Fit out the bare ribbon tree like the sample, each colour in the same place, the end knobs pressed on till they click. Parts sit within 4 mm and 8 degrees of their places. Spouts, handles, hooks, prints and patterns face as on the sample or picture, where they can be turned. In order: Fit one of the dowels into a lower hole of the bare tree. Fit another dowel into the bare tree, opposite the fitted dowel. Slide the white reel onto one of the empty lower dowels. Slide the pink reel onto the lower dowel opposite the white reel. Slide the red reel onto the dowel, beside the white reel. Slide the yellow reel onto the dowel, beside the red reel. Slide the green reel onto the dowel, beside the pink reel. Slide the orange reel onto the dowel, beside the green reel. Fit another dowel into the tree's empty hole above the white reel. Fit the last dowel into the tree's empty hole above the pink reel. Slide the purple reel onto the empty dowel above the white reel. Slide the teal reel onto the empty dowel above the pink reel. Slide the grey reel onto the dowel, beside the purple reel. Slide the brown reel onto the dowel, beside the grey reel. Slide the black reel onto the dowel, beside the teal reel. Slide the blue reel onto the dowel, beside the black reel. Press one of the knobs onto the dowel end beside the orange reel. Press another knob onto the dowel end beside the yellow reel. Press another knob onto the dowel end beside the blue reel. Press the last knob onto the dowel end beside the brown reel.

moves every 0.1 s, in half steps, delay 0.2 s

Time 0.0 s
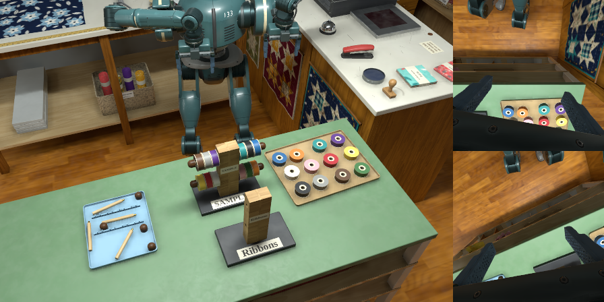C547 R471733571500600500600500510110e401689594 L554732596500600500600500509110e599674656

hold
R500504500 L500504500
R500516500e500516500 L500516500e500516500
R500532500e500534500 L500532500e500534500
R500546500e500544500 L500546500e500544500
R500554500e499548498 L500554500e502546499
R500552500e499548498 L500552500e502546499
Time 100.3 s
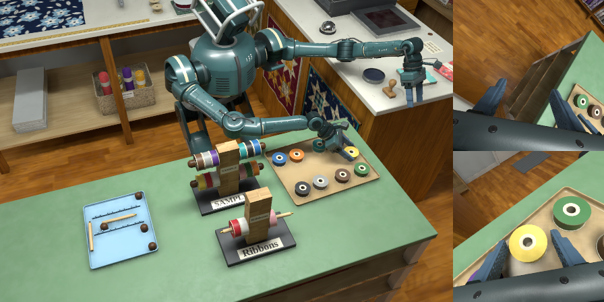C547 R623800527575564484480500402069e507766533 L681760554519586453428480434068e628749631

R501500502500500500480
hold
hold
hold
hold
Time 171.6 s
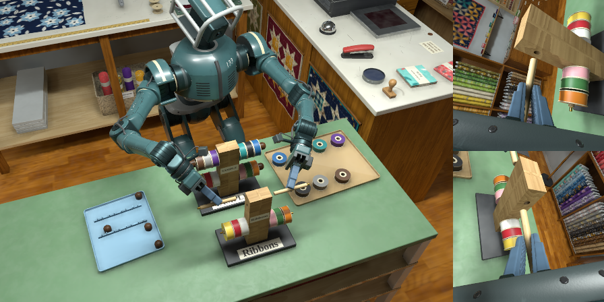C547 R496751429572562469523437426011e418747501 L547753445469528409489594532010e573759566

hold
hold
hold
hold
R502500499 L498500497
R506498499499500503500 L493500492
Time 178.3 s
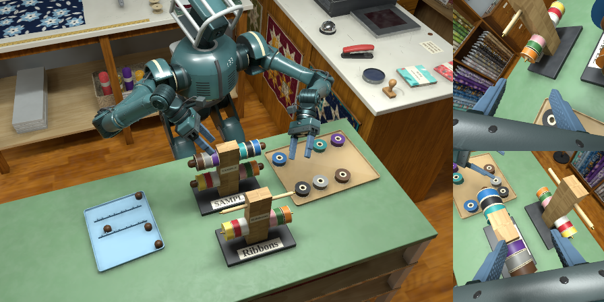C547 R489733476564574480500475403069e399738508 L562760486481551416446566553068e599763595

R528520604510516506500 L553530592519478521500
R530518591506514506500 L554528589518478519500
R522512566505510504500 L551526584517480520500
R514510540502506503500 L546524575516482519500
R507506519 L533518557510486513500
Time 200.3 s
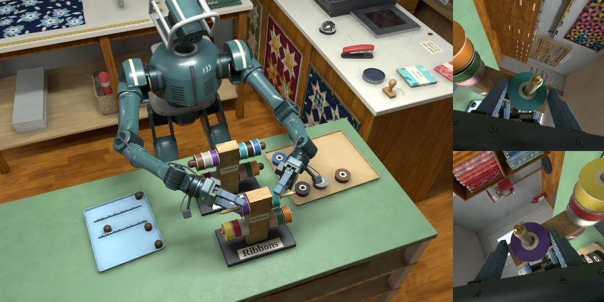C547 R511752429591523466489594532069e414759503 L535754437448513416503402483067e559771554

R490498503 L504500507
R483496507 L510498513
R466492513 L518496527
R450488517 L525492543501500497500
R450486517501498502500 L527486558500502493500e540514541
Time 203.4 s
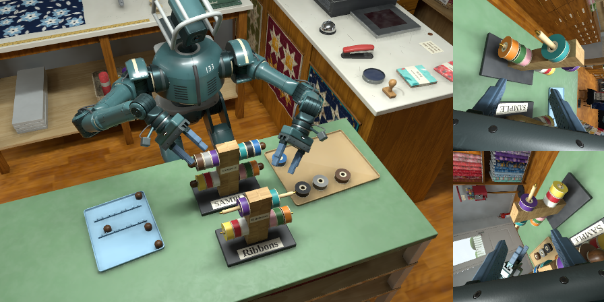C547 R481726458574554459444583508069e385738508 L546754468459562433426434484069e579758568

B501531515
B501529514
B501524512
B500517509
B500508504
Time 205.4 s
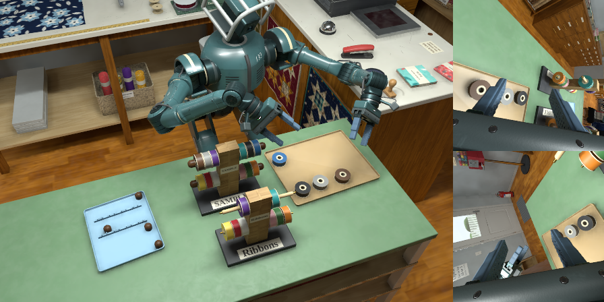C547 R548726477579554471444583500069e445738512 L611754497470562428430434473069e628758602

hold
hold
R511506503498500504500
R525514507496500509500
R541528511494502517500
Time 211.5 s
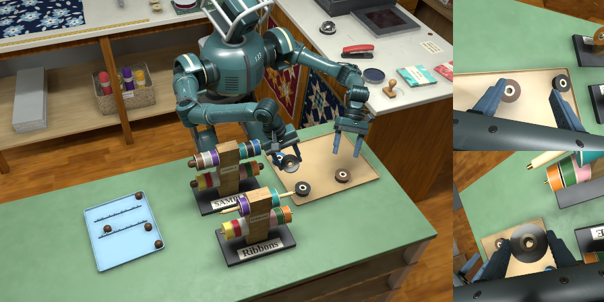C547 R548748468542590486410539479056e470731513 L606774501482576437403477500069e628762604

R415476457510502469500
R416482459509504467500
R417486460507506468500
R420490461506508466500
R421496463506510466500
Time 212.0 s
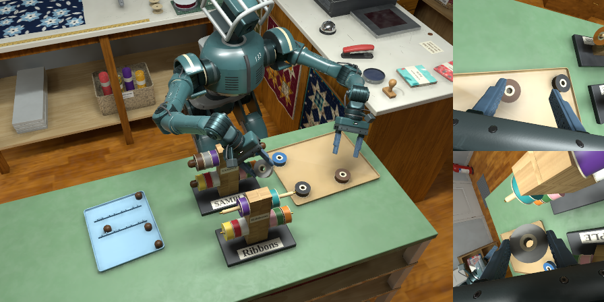C547 R526742457566575493425564486056e450737511 L606774501482576437403477500069e628762604

R424500465506512466500
R428502468505514465500
R431506469505514465500
R434512469506516466500
R440514472507518468500
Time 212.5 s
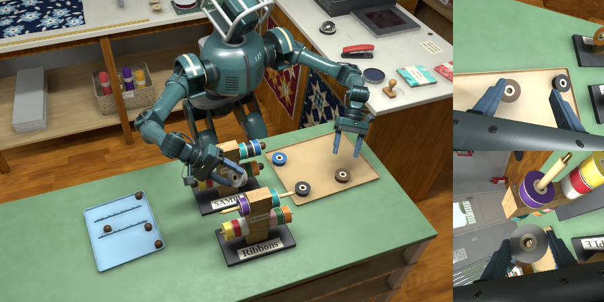C547 R505741448585551488448585496056e433747514 L606774501482576437403477500069e628762604

R444516475507518468500
R445520477507520468500
R448524479508520470500
R455524482509520472500
R460522484509520476500
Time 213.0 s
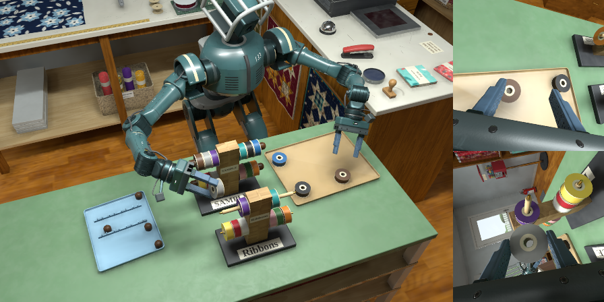C547 R488746440593523473478597510056e417759522 L606774501482576437403477500069e628762604

R471518489508516482500
R483512494505510488500
R494508497
hold
hold
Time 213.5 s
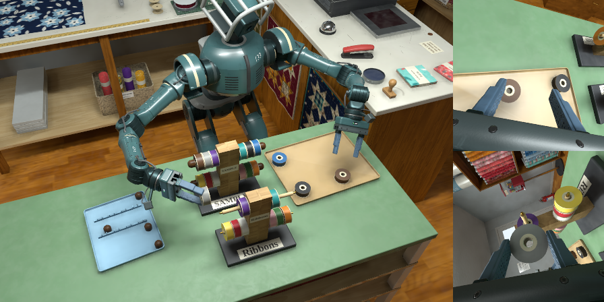C547 R481750437592512463494598517056e411763527 L606774501482576437403477500069e628762604

R500498500
R501500497
R504500491
R508502482
R512502465
R517502451
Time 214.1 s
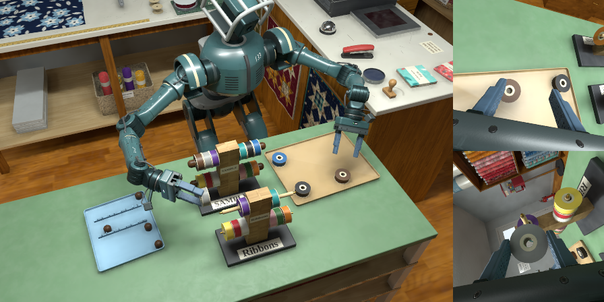C547 R482750436592512463494598517056e413763526 L606774501482576437403477500069e628762604

R521502444
R523502447
R522500462
R522502478499500503500
R521502492
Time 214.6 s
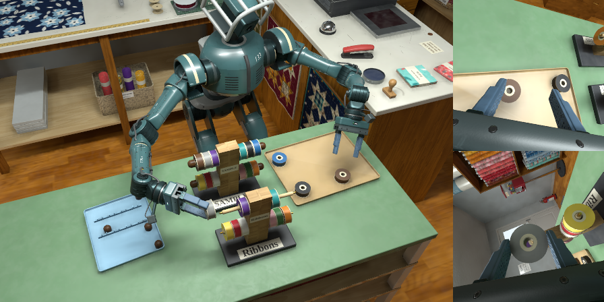C547 R486751424592511464495598517056e427762517 L606774501482576437403477500069e628762604

R522500501
R520500507
R517500506
R514500504
R509498504
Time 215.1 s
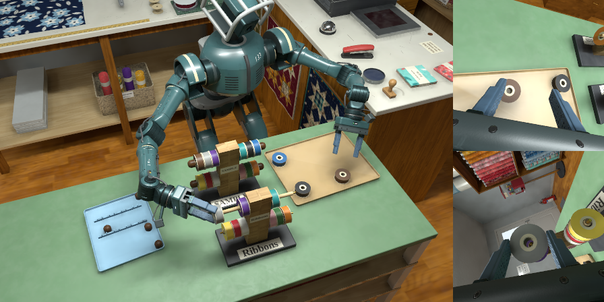C547 R492751422592512463493598517056e432761515 L606774501482576437403477500069e628762604

hold
hold
hold
R509500504
R520500507
R535500512
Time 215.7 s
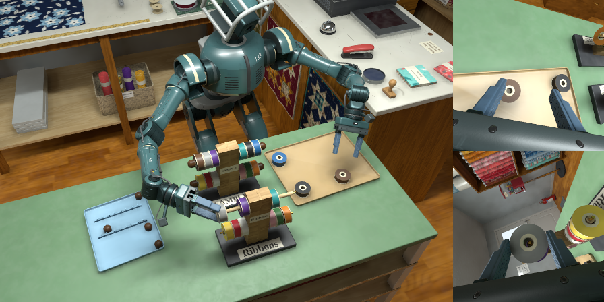C547 R494751423592513463493598517056e431761515 L606774501482576437403477500069e628762604

R541500515
R541500515
R536500514
R524500509
R512498505
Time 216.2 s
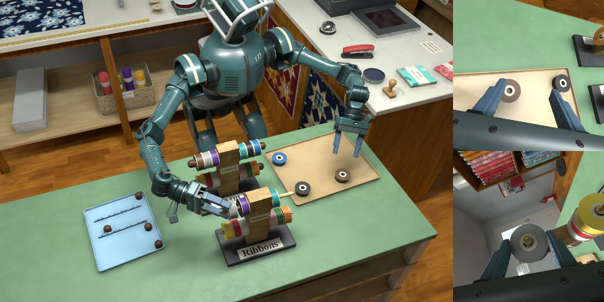C547 R502751426592513463493598517056e431763516 L606774501482576437403477500069e628762604

hold
R508498502
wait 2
R505498501
R503498501
R501498502
R500498500500500500513
hold
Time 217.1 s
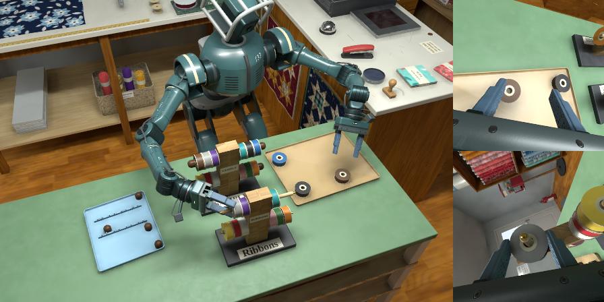C547 R505752427592512463493598517056e431763516 L606774501482576437403477500069e628762604

R500500500
hold
R497502499
R492498502
R485498506
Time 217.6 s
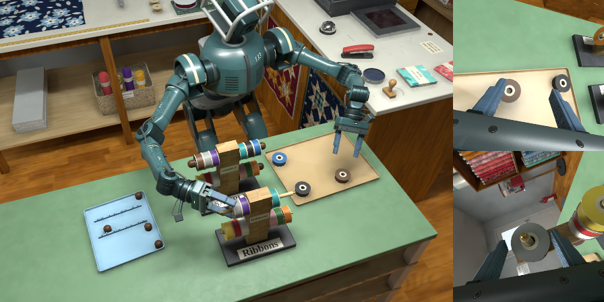C547 R505751427592512463493598517069e431763516 L606774501482576437403477500069e628762604

R470494513 L502498503
R458490520499498503500 L505494509
R458482527496494509500 L516480523
R468474532495492515500 L531462537501502502500
R491466536492488523500 L545442550503502501500
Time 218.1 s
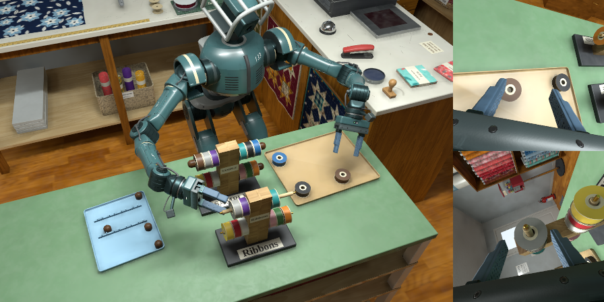C547 R498750430592514464492598516069e426763518 L606774503482576438403477500069e629762604

R513462534490486531500 L553428555505502501500
R533464536490484534500 L554424557509502499500
R544466539491486536500 L552430553511502498500
R555472542489486537500 L539448542510502497500
R565478543488488535500 L523470528
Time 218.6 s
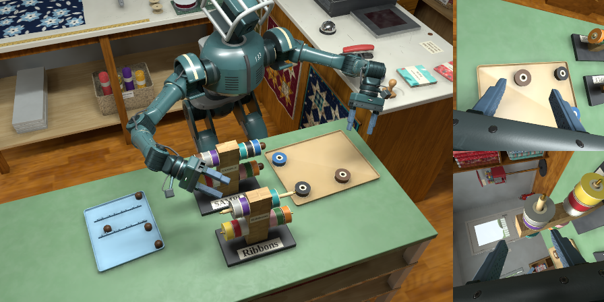C547 R501740441589537474463593505069e425752517 L620755518481579442403476500069e633752612

R574486543488488535500 L513488514503500498500
R579490544487490533500 L505496504
R584496546486490531500e546460487
R587502546486490531500
R590508547485492530500
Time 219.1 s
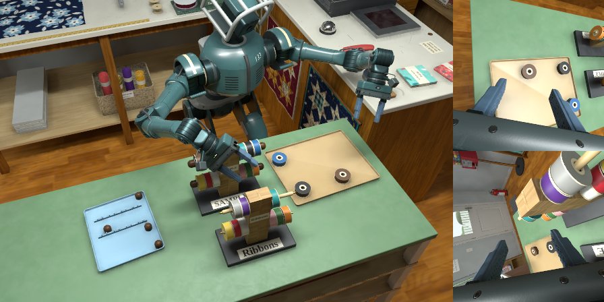C547 R518736451578559476438578491069e434744514 L624751521482581445403478500069e633749613

R594514547484492528500
R596520546483490526500
R595524544485490525500
R593528545484490523500
R593532545483490522500
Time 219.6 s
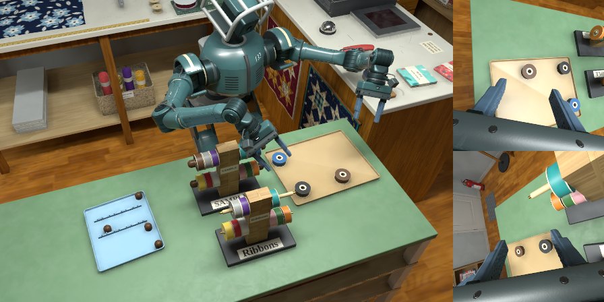C547 R543740464562574473422557475069e450736511 L624751521482581445402478500069e633749613

R593538545482490520500
R592542543482490517500
R591548544482488517500
R588552544482486517500
R586558545481486516500
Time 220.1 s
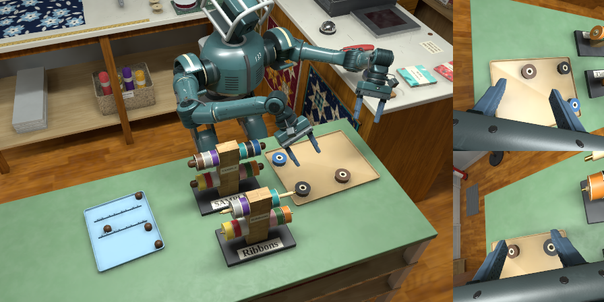C547 R568750476550579465416536460069e471732512 L624751521482581445402478500069e633749613

R582562545482484513500
R579566544484482512500
R575570542483482510500
R571576542482480508500
R565580543483478507500
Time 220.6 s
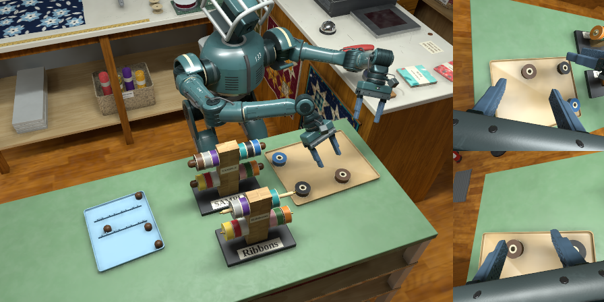C547 R590766487545580459419516443069e491735518 L624751521482581445402478500069e633749613

R556578541485480506500
R548570535487482505500
R533554525491486505500
R521534516495490503500
R508516507
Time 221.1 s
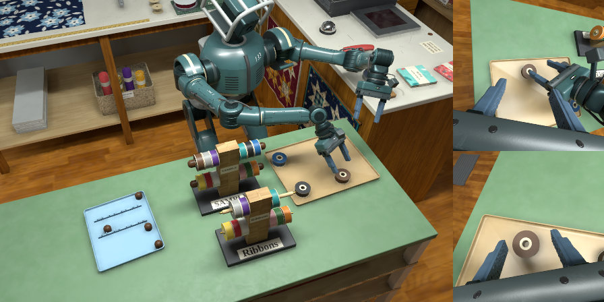C547 R606787498547577456431501428069e506745525 L624751521482581445402478500069e633749613

hold
hold
hold
R502506499
R503514498
R505524497500498500500
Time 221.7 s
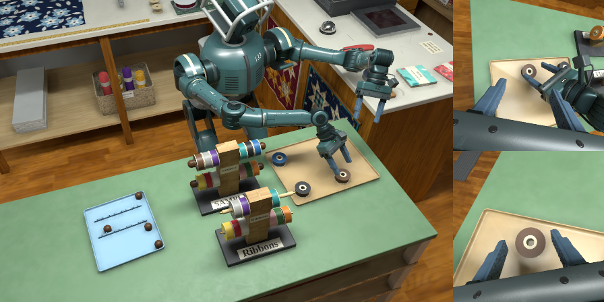C547 R607789499547577457432500426069e506746525 L624751521482581445403478500069e633749613

R506532494
R505534497
R503532498
R502522499
R500514500
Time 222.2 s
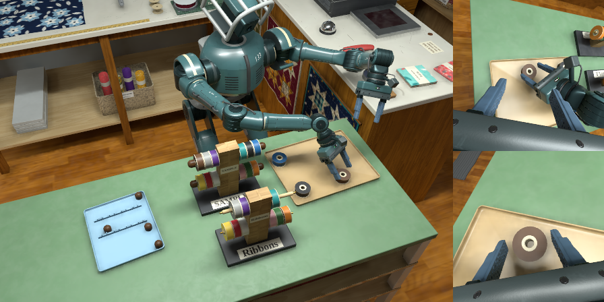C547 R609797498548577457433500426069e508751526 L624751521482581445403478500069e633749613

hold
R500502500
R500500500500500500480
hold
hold
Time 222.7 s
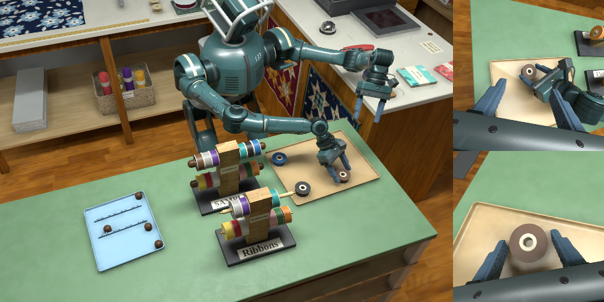C547 R609799498548577457433500426069e508752526 L624751521482581445403478500069e633749613

hold
hold
R500494500
R500486500
R498470504
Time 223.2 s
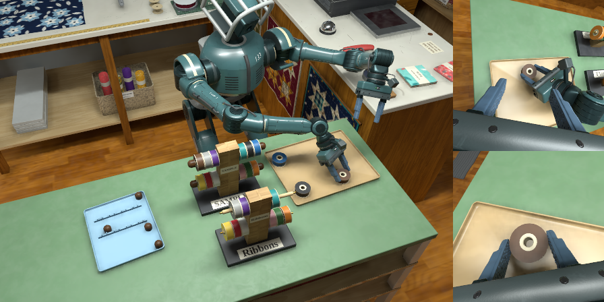C547 R609799498548577457433500426057e508752526 L624751521482581445403478500069e633749613

R491456508 L499502498
R472446519501502497500 L489508493
R452446533502502496500 L477516484499502498500
R431454549501502495500e434462462 L457530470497504495500
R420466561503504494500e429462465 L439544459494506494500
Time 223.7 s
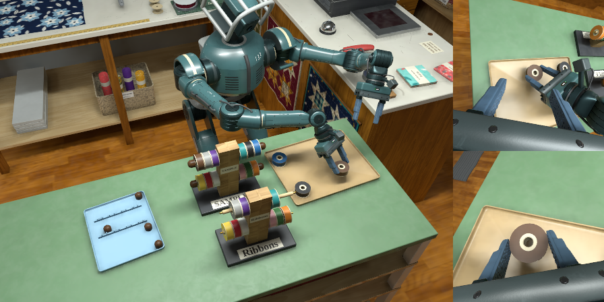C547 R605789501549576457432501426057e505747524 L622752520482581445402478500069e633750613

R411480566504504495500e426472469 L425554451493508492500
R407490568505504497500 L420558447495510491500
R407496568505504497500 L419558445495510491500
R408502569507504496500 L420558447493508492500
R412504567507504496500 L419560445492508491500
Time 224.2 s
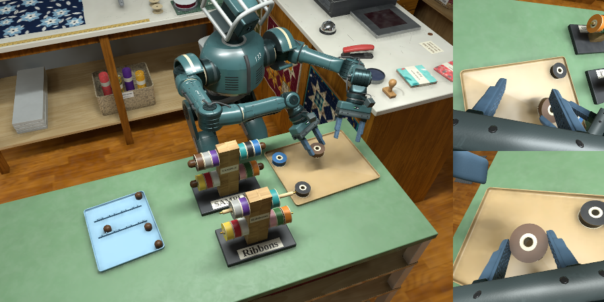C547 R580782519552574457430507429057e483738514 L602766507483580442401485509069e629757603

R420502561505504497500 L419558445494508490500
R438502545 L420558447495508491500
R460502530503502501500e482492497 L420558447493508492500
R481502516 L424556449493508492500
L434548455495506491500
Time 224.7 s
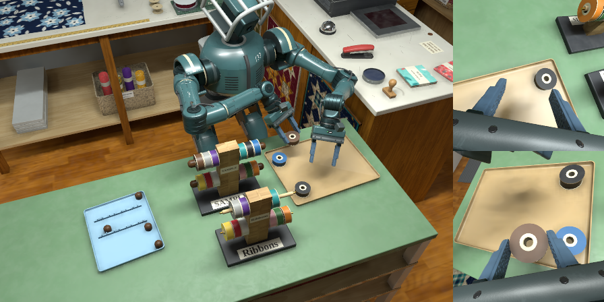C547 R563782532553574458429512431057e474739512 L583781494485578440402493516069e621762593

L453536467496504493500
L469522479498504497500
L486510492499502498500
L496502498
hold
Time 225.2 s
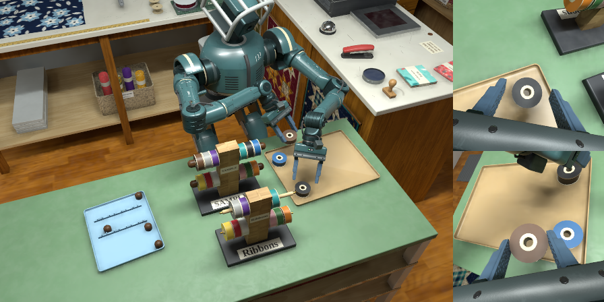C547 R561782534552575459428512431057e473738511 L569791485486577438402500521069e612766584

hold
L499506498
L499514498
L498524497
L500532496
L498534497
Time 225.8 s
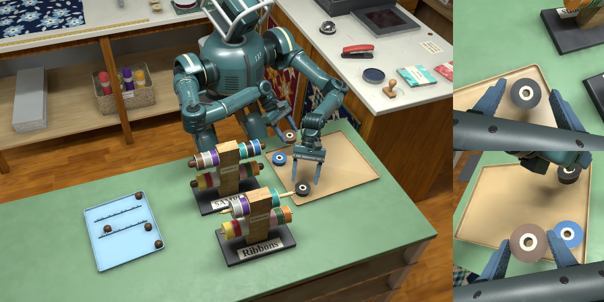C547 R561782534552575459428512431057e473738511 L569792484486577437402500521069e611766583

L499530498
L500522500
L500514500
L500506500
hold
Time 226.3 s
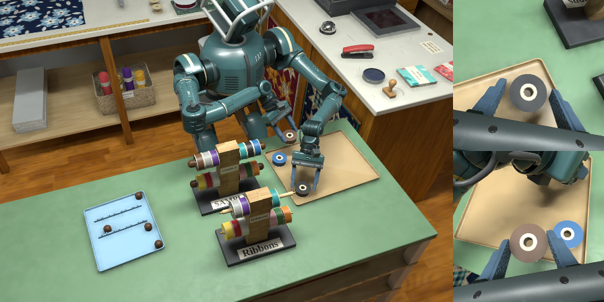C547 R561782534552575459428512431057e473738511 L569800484486577437402500521069e610770584

hold
L500500500500500500480
hold
hold
hold
hold
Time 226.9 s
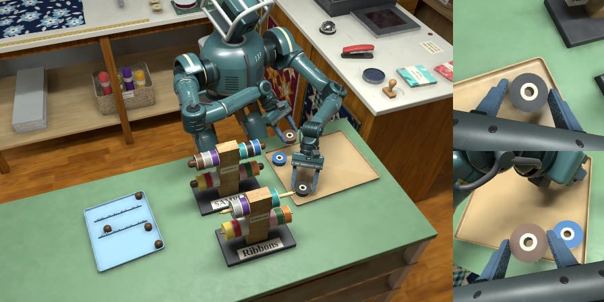C547 R561782534552575459428512431057e473738511 L569800484486577437402500521057e610771584

hold
L500498500
L500492500
R497498499 L501482502
R493496500501500497500 L504468502498500501500
R476490502 L510458506499496505500
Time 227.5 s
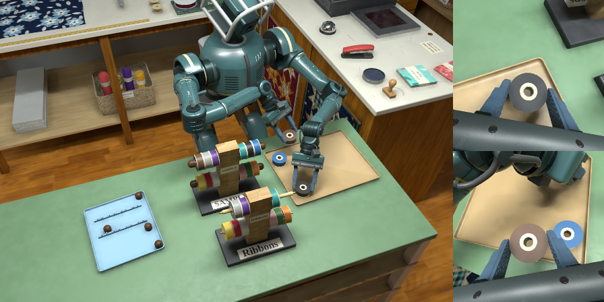C547 R561782534552575459428512431057e473738511 L569799484486577437402500521057e610770584

R455480506504504495500 L520450511498492513500
R434470506507506496500 L533448518498486520500
R419462503511506498500 L545446522496482525500
R427466501512506500500 L551450524497482530500
R446476499511504503500e440486507 L552452521499480533500
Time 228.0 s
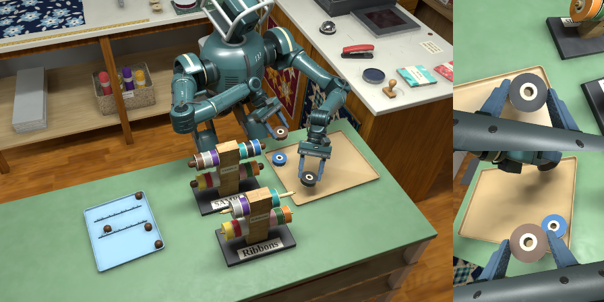C547 R550777535554574460427517433057e464737511 L574787487483574435402489514057e614767587

R470486497508502502500 L549452517499480533500
L548450516497480534500
L546448512497482534500
L544448509499482533500
R500500500 L542448505500482535500
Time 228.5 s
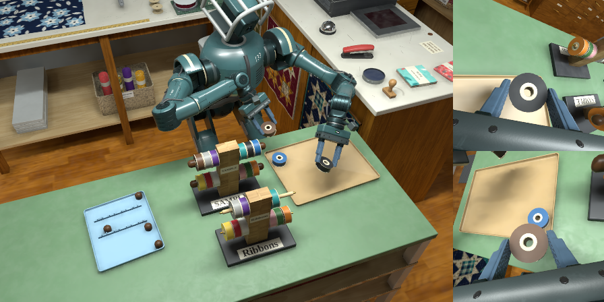C547 R540772534552577464426521437057e450735512 L588774492474565429408460496057e622768596

L541448506498482536500
L540448505498484536500
L539448503500484535500
L536448502500484535500
L534450503501484537500
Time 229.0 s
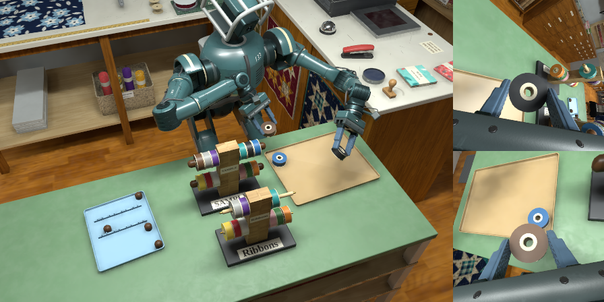C547 R540772534552577464425521437057e450735512 L600759493466554423430431483057e626766601

L533452504501486537500
L531454505502486536500
L532456507502486536500
L530456508503486537500
L526460508502488536500
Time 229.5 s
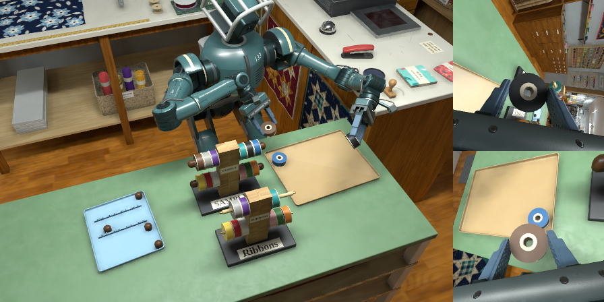C547 R540772534552577464425521437057e450735512 L608747494461543419457413474057e626765602

L521466509504490530500
L518474508502494524500
L513482506502496515500
L506492503501496509500
hold
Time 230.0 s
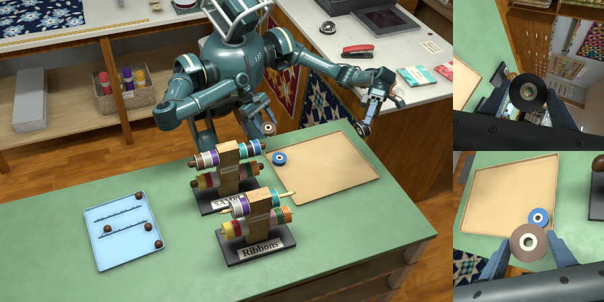C547 R540772534552577464425521437057e450735512 L614738497458534416486406469057e628763603

hold
hold
B500498498
B499493494
B498485487
B497478480
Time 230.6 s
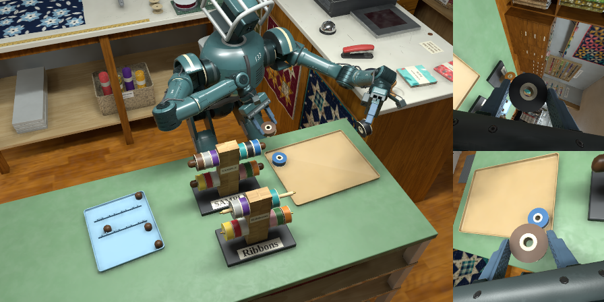C547 R539772534552577464425521437057e448734511 L614738496458533415488406469057e627763602

B496472474
B495468471
B495467471
B496468471
B496471473
